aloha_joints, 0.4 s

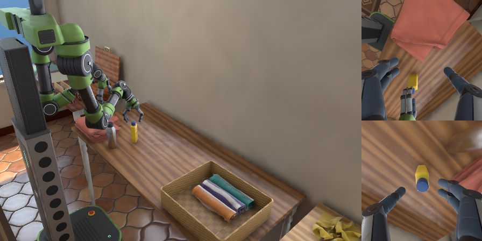R joints -39 14 90 -40 -96 -104, 495 24 964, 0 0 -100, -72 70 0, 66, tips 0 -42 146, 12 41 146, -12 41 146. L joints -7 -12 137 -23 -88 -151, 414 226 1072, 5 2 -100, 88 48 5, 91, tips 0 55 146, 12 -54 147, -12 -53 147. Torso joints 757. Base. Camera -393 -1499 1920, 57 67 -48, 77 -64 1
[-0.130, -0.204, 2.392, -0.410, -1.544, -2.641, 0.72, 0.000, 0.055, 0.146, 0.012, -0.054, 0.147, -0.012, -0.053, 0.147, -0.681, 0.238, 1.570, -0.698, -1.676, -1.810, 0.52, 0.000, -0.042, 0.146, 0.012, 0.041, 0.146, -0.012, 0.041, 0.146, 0.757, 0.000, 0.000, 0.000]

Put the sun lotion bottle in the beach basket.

[-0.130, -0.204, 2.392, -0.410, -1.544, -2.641, 0.73, 0.000, 0.055, 0.145, 0.012, -0.054, 0.147, -0.012, -0.054, 0.146, -0.682, 0.228, 1.453, -0.693, -1.579, -1.727, 0.52, 0.000, -0.042, 0.145, 0.012, 0.041, 0.146, -0.012, 0.041, 0.146, 0.757, 0.000, 0.000, 0.000]
